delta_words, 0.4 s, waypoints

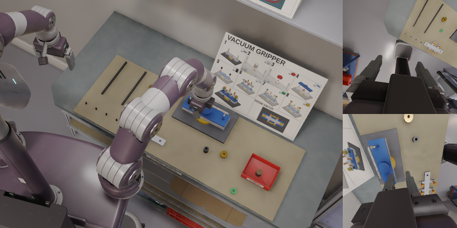R 150 1478 796, 0 100 1, -48 1 -88, 32. L -348 1257 858, 1 100 0, 97 0 -25, 94. Base. Camera 1627, 3 88 47, 100 -3 0

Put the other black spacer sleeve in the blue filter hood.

R right 29 down 27 near 89 tipaway 0 L right 0 tipaway 0
